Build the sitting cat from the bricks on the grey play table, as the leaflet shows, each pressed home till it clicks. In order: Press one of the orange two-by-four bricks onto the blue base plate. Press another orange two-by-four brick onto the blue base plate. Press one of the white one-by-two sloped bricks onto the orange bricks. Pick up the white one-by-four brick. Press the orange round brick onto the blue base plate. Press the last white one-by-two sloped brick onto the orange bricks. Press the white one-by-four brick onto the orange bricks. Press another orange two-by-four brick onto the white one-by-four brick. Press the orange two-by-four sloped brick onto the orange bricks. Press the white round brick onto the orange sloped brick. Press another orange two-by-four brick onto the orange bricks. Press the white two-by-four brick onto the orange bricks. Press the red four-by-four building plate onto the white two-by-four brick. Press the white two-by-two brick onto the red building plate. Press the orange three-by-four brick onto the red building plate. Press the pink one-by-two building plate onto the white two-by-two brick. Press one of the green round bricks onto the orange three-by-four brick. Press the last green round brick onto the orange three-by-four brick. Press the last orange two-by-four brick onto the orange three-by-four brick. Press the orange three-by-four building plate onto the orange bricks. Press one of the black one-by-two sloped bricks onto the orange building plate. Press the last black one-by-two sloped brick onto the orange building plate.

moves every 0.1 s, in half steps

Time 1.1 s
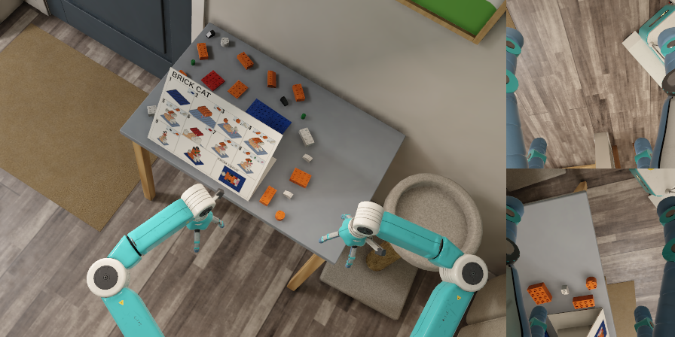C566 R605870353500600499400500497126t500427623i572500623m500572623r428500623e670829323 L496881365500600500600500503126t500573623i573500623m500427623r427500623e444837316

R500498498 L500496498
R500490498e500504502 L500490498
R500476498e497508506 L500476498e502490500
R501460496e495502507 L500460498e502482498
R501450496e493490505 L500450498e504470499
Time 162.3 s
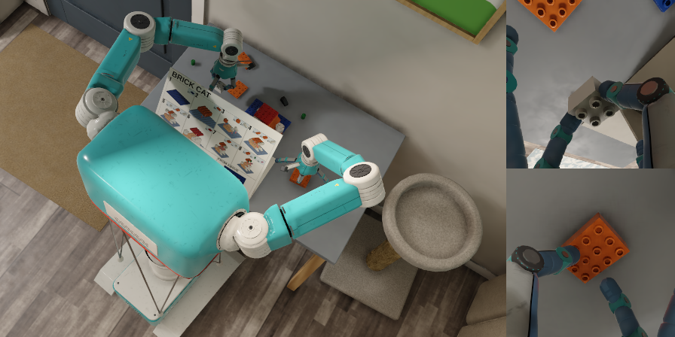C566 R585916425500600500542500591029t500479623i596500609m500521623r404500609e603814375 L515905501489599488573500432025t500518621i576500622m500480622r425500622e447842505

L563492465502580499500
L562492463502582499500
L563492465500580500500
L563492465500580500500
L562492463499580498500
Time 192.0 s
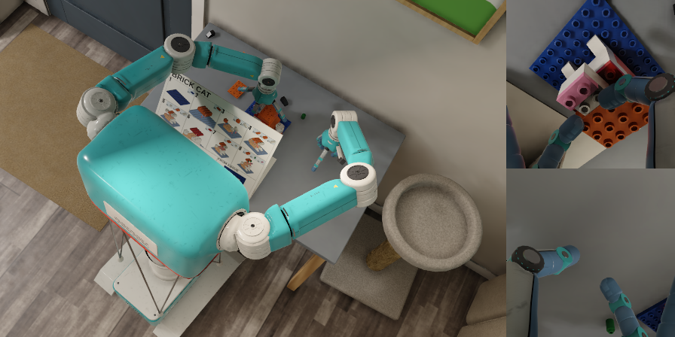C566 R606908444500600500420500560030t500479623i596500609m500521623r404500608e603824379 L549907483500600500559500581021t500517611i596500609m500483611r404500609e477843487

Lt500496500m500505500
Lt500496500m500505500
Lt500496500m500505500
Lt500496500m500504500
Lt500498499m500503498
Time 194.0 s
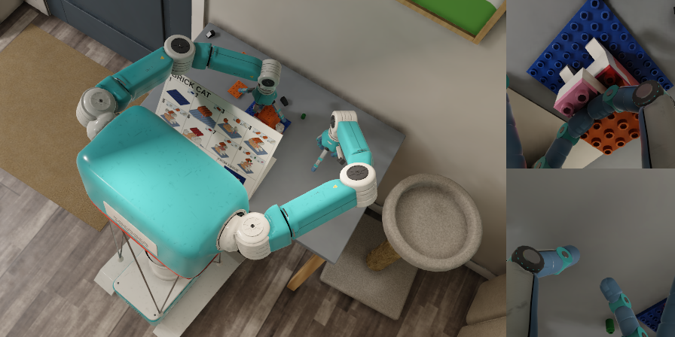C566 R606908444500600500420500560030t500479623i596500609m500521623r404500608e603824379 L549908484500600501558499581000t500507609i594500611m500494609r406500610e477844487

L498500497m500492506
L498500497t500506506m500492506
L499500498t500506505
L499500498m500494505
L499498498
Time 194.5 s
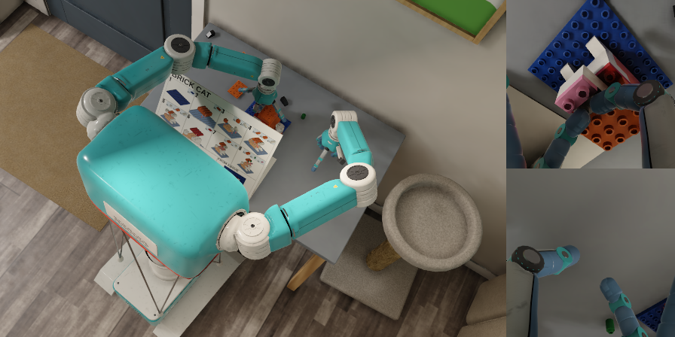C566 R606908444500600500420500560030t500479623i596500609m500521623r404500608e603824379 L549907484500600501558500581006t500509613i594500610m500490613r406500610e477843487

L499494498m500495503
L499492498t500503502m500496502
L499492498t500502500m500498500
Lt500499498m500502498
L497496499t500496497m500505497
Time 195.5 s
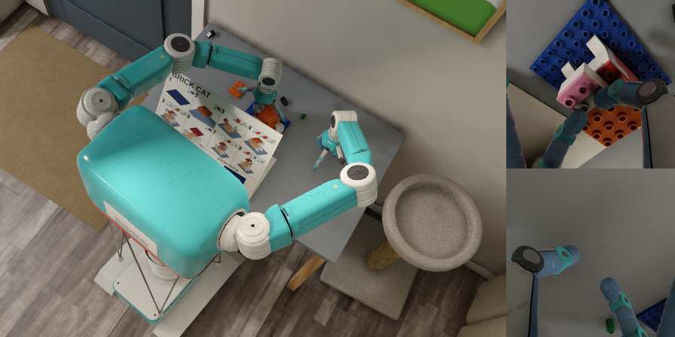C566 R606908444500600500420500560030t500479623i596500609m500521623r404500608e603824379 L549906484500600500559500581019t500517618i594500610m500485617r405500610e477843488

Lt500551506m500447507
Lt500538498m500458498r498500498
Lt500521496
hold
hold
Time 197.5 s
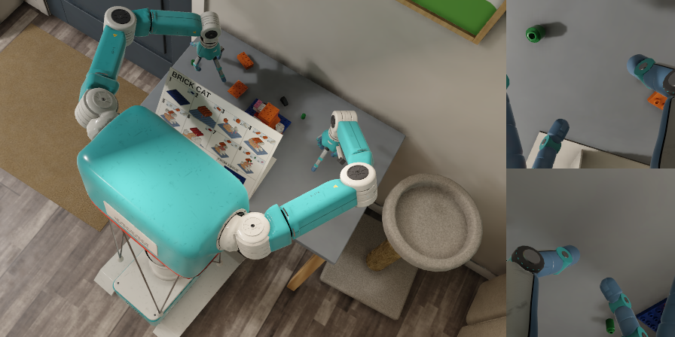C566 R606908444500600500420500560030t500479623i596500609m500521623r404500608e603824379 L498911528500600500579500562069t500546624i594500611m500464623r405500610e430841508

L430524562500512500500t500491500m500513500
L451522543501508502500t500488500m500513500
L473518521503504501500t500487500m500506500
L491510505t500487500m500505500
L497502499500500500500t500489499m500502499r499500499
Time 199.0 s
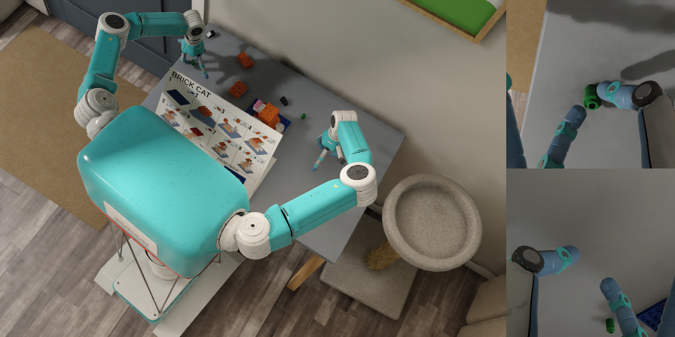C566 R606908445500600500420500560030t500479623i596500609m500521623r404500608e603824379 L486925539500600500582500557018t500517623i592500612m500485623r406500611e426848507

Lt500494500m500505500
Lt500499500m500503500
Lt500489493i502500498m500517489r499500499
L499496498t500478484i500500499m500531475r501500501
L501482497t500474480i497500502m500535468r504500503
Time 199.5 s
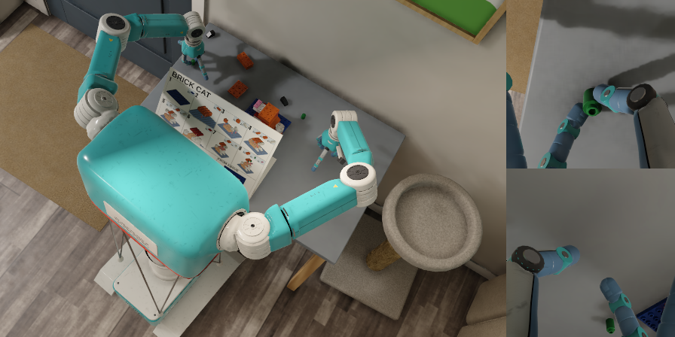C566 R606908445500600500420500560030t500479623i596500609m500521623r404500608e603824379 L486926539500600500582500557010t500512623i591500613m500489622r407500612e426849507

L508466493t500473478i496500503m500536466r505500504
L528456472500502500500t500472478i497500502m500537465r505500504
R499498498 L550454447500506500500i498500501m500537464r505500504
L569456429500506500500
L575462419498506501500i501500499
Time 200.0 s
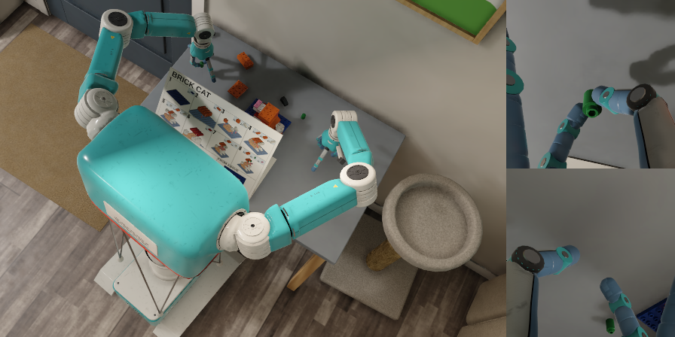C566 R606908445500600500420500560030t500479623i596500609m500521623r404500608e603824379 L497916529500600500584500554008t500511622i582500619m500489622r414500617e430844507

L579464414498508501500
L582464414498508501500
L580466415498506501500
L580466415498506501500
L580466415501506502500
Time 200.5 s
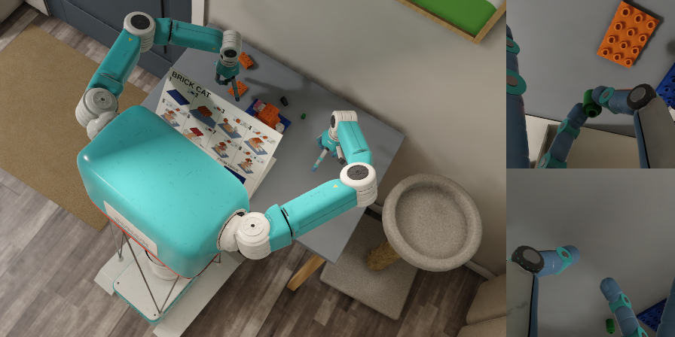C566 R606908445500600500420500560030t500479623i596500609m500521623r404500608e603824379 L519907506498600499587502548008t500511622i581500620m500489622r415500617e449842504

L582464414501508502500
L580466415500508500500
L578468416498506501500
L576476420498506501500
L567486428500506500500
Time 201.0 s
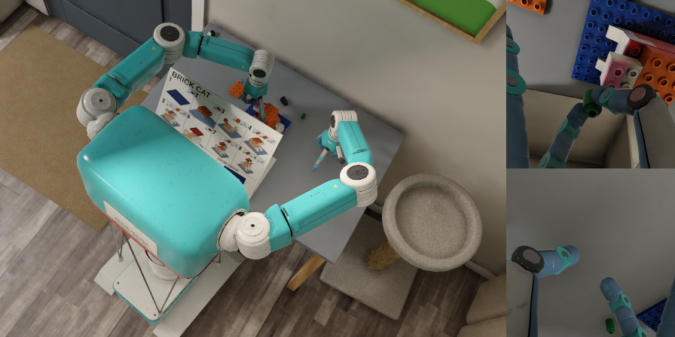C566 R606908445500600500420500560030t500479623i596500609m500521623r404500608e603824379 L540900485497600499590503543008t500511622i581500620m500489622r415500617e472839493

L543502451
L518516480
L504514495
L499506498500502500500
L499500498
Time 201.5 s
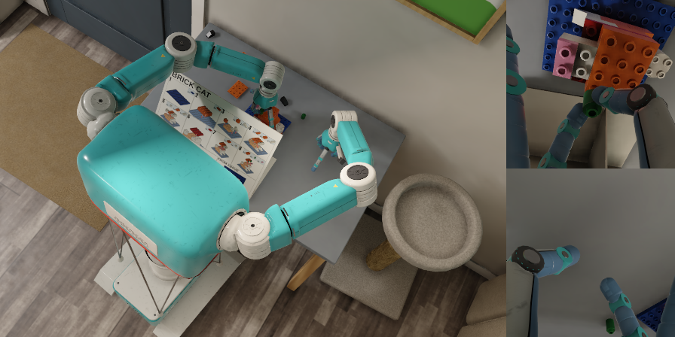C566 R606908445500600500420500560030t500479623i596500609m500521623r404500608e603824379 L548902477497600499591503541008t500511622i581500620m500489622r415500617e478841487

hold
hold
L499498498499500498500
L499500498
L500502500
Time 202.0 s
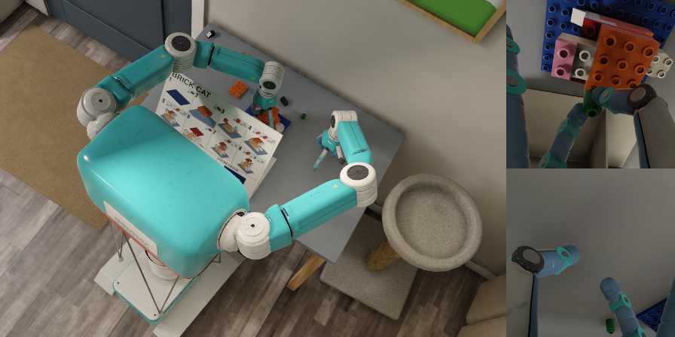C566 R606908445500600500420500560030t500479623i596500609m500521623r404500608e603824379 L548903476497600498591503541008t500511622i581500620m500489622r415500617e478841487

L500504500
L499504498
L499504498
hold
L499502498
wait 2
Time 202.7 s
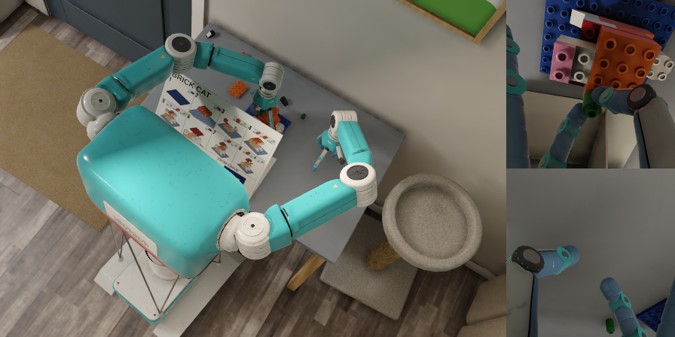C566 R606908445500600500420500560030t500479623i596500609m500521623r404500608e603824379 L548904477498600498591503541008t500511622i581500620m500489622r415500617e478842487

L499498498
L500496500
hold
hold
L499500498
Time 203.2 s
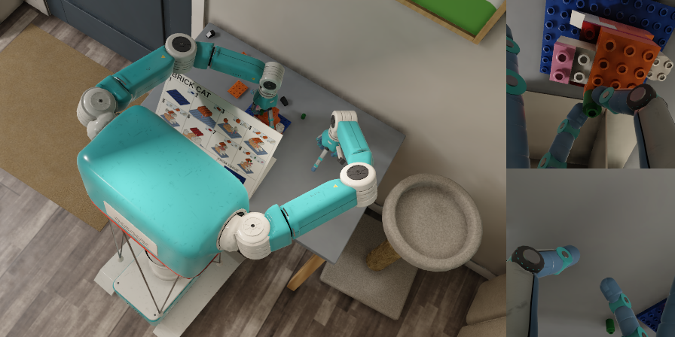C566 R606908445500600500420500560030t500479623i596500609m500521623r404500608e603824379 L548903477497600498591503541008t500511622i581500620m500489622r415500617e478842487

L499502498
L499502498
hold
L499500498
hold
hold
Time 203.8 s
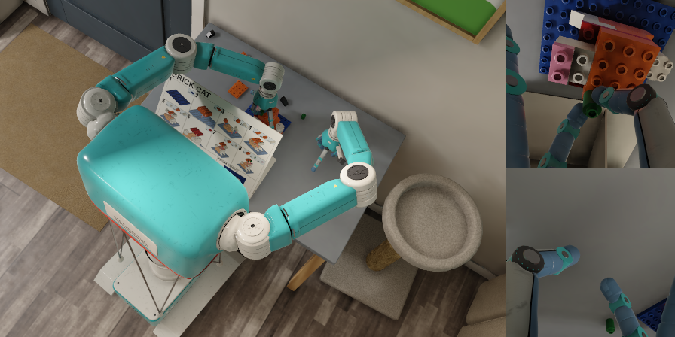C566 R606908445500600500420500560030t500479623i596500609m500521623r404500608e603824379 L548904477497600498591503541008t500511622i581500620m500489622r415500617e478842487

L499506498
L499510498
L499510498
L499510498
L499512498
hold
L499510498500500500500t500474480
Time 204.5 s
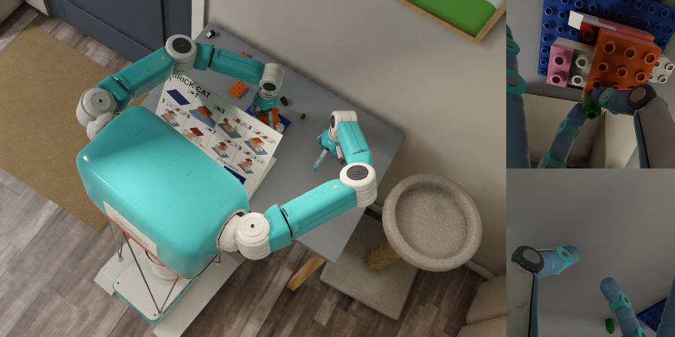C566 R606908444500600500420500560030t500479623i596500609m500521623r404500608e603824379 L548905477498600499591503541008t500511621i581500620m500489622r415500617e479842486

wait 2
L499506498t500486491i502500499m500523485
L499500498t500499500i501500500m500501500
L499500498t500501500m500499500
L499500498t500502500m500498500
L499498498t500503499i499500500m500498499
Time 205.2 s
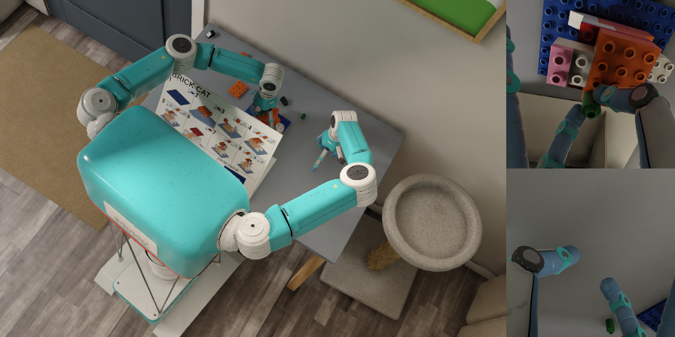C566 R606908445500600500420500560030t500479623i596500609m500521623r404500608e603824379 L548905477498600498591503541013t500512622i581500620m500487623r415500617e478842486

L499494498t500506500i504500497m500495499r497500498
L499480498t500507501i510500493m500493500r494500496
L497462499t500504502i511500492m500495501r492500494
L493434504t500502501i511500492r493500495
L485416514i507500494r494500495
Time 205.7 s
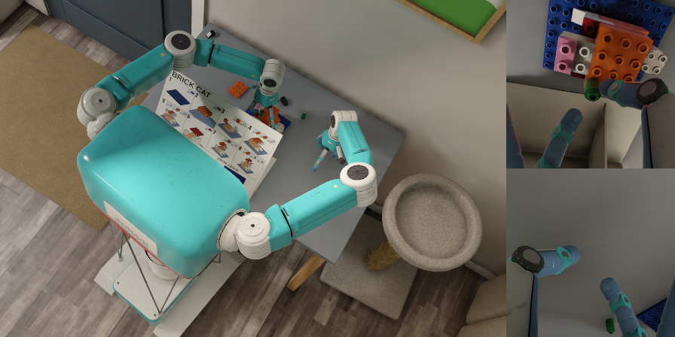C566 R606908445500600500420500560030t500479623i596500609m500521623r404500608e603824379 L548897477498600498591503541026t500520623i591500613m500480623r409500613e478838488

L457440542i505500496r497500497
L429482572500502500500r497500497
L415504588500504500500i503500497r497500497
L414510586500504500500i502500498r498500498
L414510583r496500496
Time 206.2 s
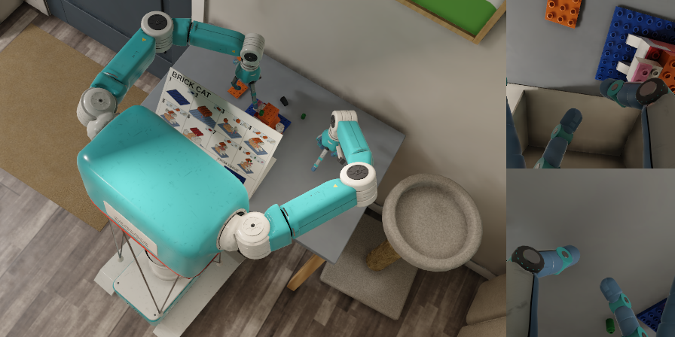C566 R606908445500600500420500560030t500479623i596500609m500521623r404500608e603824379 L530891495498600499592502539026t500520623i595500610m500480623r408500612e459834501

L414510586502502499500i502500498
L414510586502504499500
L414510586500504500500
L415510585
L413512589500502500500
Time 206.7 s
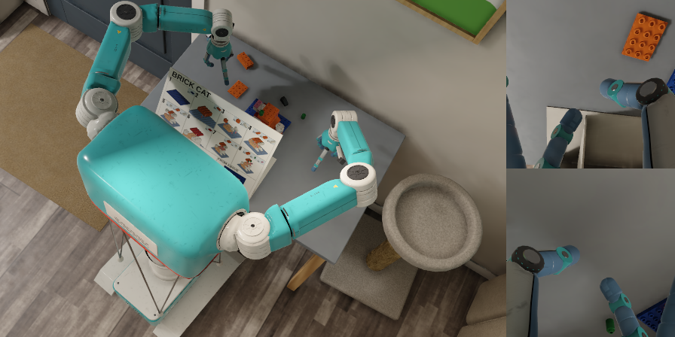C566 R606908445500600500420500560030t500479623i596500609m500521623r404500608e603824379 L506895519499600499593502536026t500520623i594500610m500480623r408500612e436835508

L414512586502504499500
L414510586
L414510586502502499500
L417510584502504499500
L420510580
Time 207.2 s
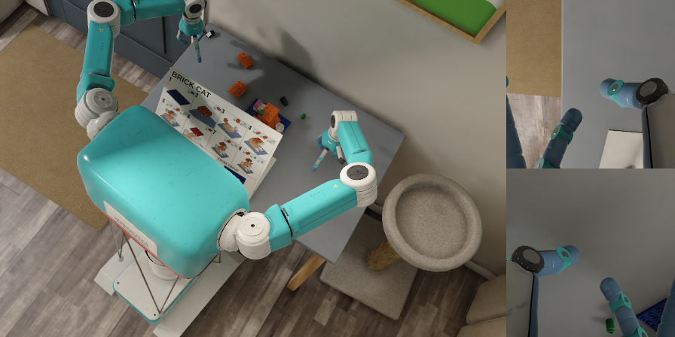C566 R606908445500600500420500560030t500479623i596500609m500521623r404500608e603824379 L485898541500600500594500534026t500520623i594500610m500480623r408500612e420835508

L427508573500502500500
L447504552
L467502531502502499500
L485500514
hold
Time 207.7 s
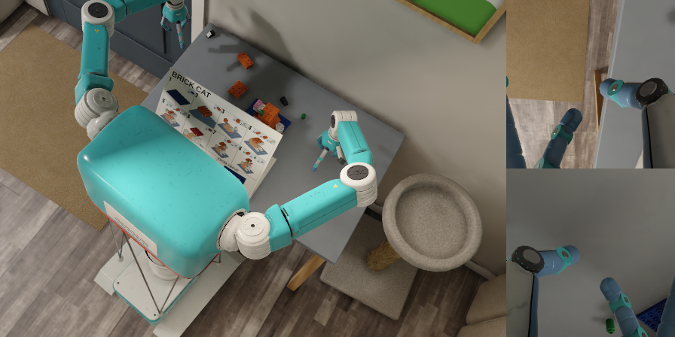C566 R606908445500600500420500560030t500479623i596500609m500521623r404500608e603824379 L470900556500600500595500532026t500520623i594500610m500480623r408500612e417836508

L499496498
hold
hold
B499500495
B498500486
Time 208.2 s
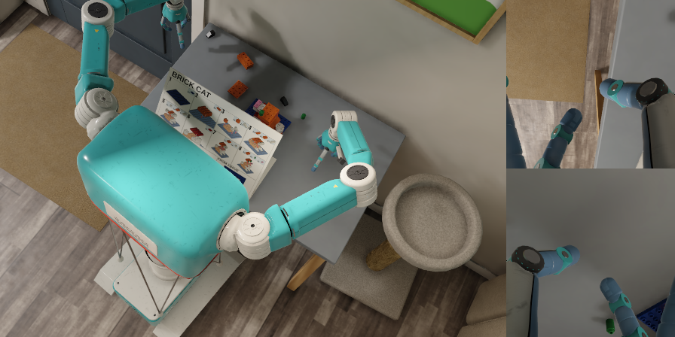C566 R606908444500600500420500560030t500479623i596500609m500521623r404500608e602824378 L471900556500600500595500531026t500520623i594500610m500480623r408500612e417836508

B496500475
R500496496 L501496497 B494499465
B493498457
L502498499 B491496448
R502498499 B490495440
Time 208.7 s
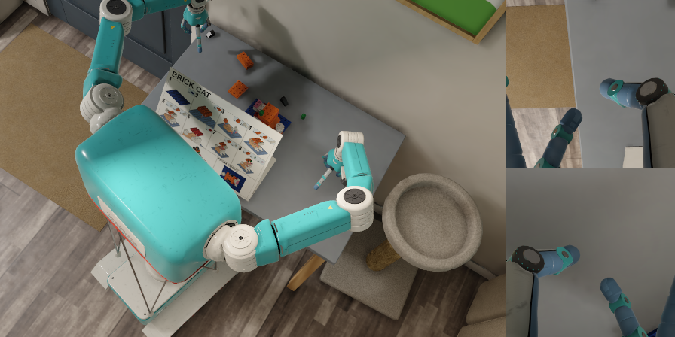C566 R610908427500600500427500569030t500479623i596500609m500521623r404500608e598824359 L488900554500600500598500520026t500520623i594500610m500480623r408500612e432836513

L502498499 B489493431
R500498497 B488491424
L500498500 B488489415
L501496499 B488487407
R500498497 B488485402
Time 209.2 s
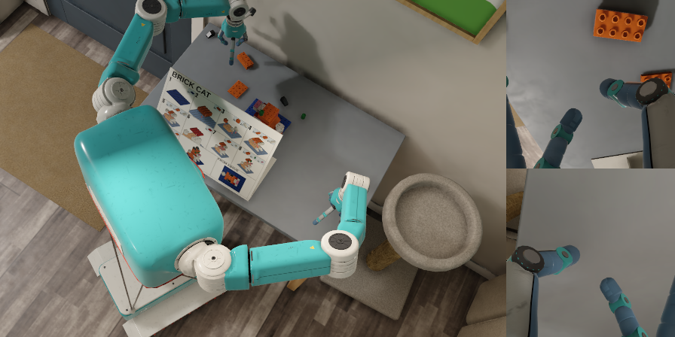C566 R611908388500600500447500585030t500479623i596500609m500521623r404500608e584824328 L525900541500600500600500495026t500520623i594500610m500480623r408500612e458836516

B489483398
R501498498 L501498498 B489481397
B490478401
B491476406
B492473414
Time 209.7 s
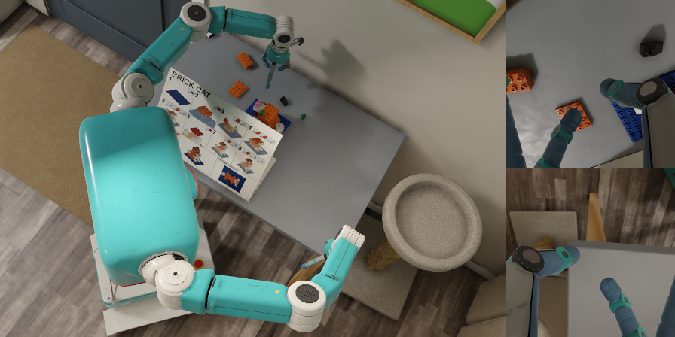C566 R603908350500600500470500595030t500479623i596500609m500521623r404500608e560824296 L559900520500600500595500470026t500520623i594500610m500480623r408500612e491836512

B493471424
B494469435
R499498502 L498498501 B495466448
L498498501 B496464460
R502498502 L498498502 B497463474
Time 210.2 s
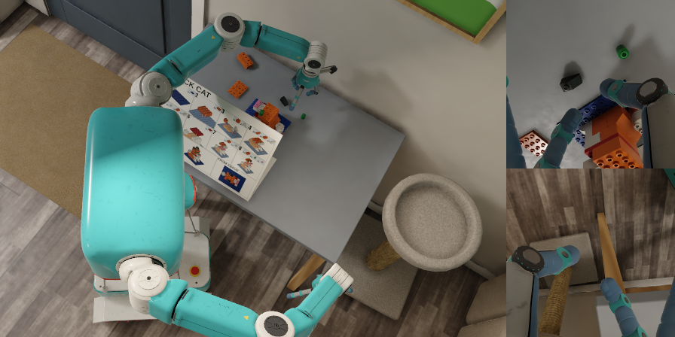C566 R592908320500600500491500600030t500479623i596500609m500521623r404500608e541824280 L586900496500600500587500450027t500520623i594500610m500480623r408500612e515836505

hold
L495496503
R498496502
hold
hold
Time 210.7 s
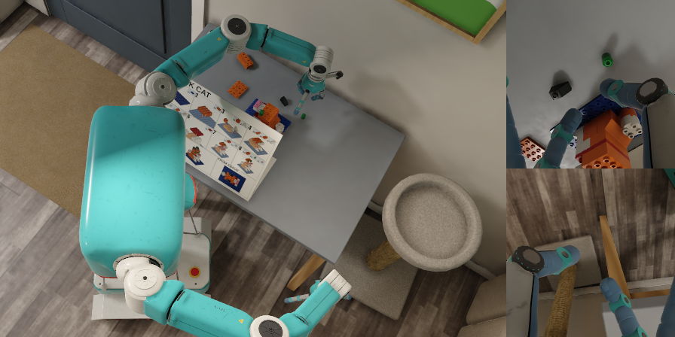C566 R591908318500600500494500600030t500479623i596500609m500521623r404500608e539824278 L589900493500600500585500448027t500520623i594500610m500480623r408500612e518836504

hold
hold
hold
hold
hold
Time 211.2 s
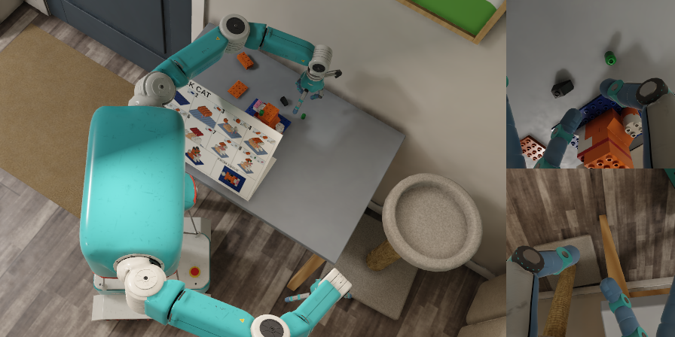C566 R591908318500600500493500600030t500479623i596500609m500521623r404500608e539824279 L588900494500600500586500448027t500520623i594500610m500480623r408500612e517836504

L501512494 B500500500
L502528486
L504554476
R494496497 L508568467500502500500
L507558473
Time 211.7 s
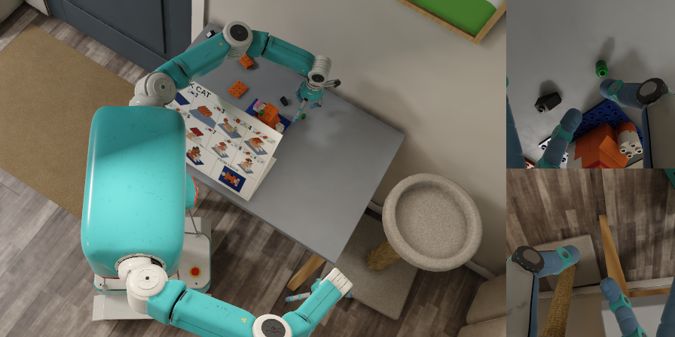C566 R592908319500600500493500600030t500479623i596500609m500521623r404500608e539824279 L590911489500600500585500448027t500520623i594500610m500480623r408500612e520842500

L504538487
R500498500 L501516496
L496504499
R498496502 L496498501
R500496502
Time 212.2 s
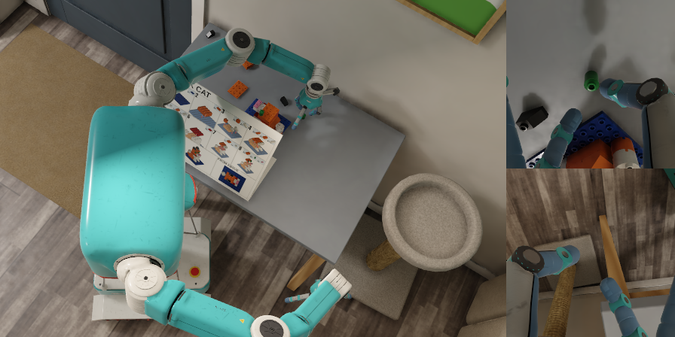C566 R591908318500600500493500600030t500479623i596500609m500521623r404500608e539824278 L590917488500600500585500447027t500520623i594500610m500480623r408500612e521845498

R502498502 L498498502500498500500
R500498502
hold
L498500500
L498516500
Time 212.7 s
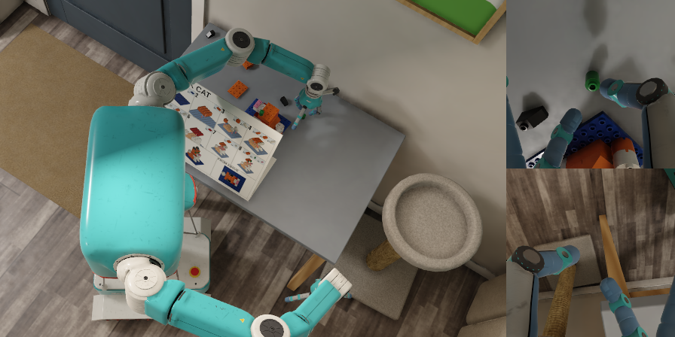C566 R591908318500600500493500600030t500479623i596500609m500521623r404500608e539824279 L590917488500600500585500448027t500520623i594500610m500480623r408500612e521845498

L498534498t500497500i502500498m500504500
L498538498t500496500m500505500
L498532500t500496500m500505500
L498518500t500496500m500505500
Lt500496500m500505500
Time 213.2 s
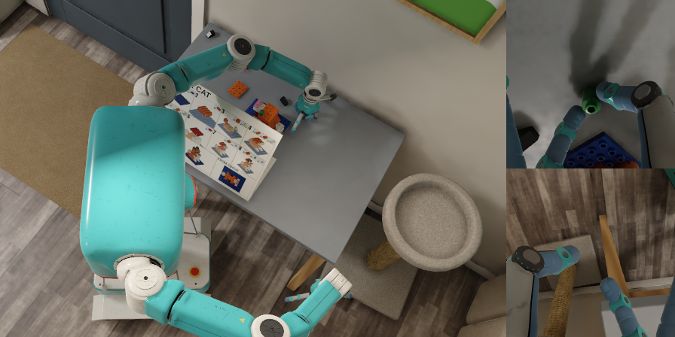C566 R591908318500600500493500600030t500479623i596500609m500521623r404500608e539824279 L590926487500600500585500448017t500515623i594500611m500485623r408500612e522850496

L498498500t500496500m500505500
Lt500496500m500506500
L498494500t500489494i501500499m500517490r497500497
L496480499t500479485i499500501m500531475r499500499
L490460500500502500500t500474479i496500503m500537465r502500502
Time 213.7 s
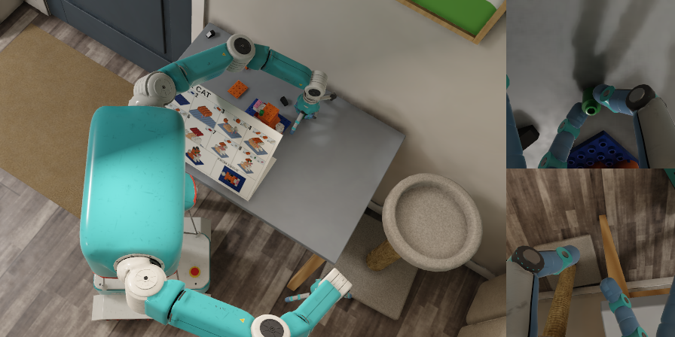C566 R591908318500600500493500600030t500479623i596500609m500521623r404500608e539824279 L590925487500600500585500448010t500512623i593500611m500489623r408500613e522849497

L464436500t500476481i494500504m500534469r504500503
L433420499500504502500t500474479i494500504m500536466r504500503
L411412499502506502500t500473479i494500504m500537464r504500503
L399416497501506504500i494500504m500537463r504500503
L391432496501506504500
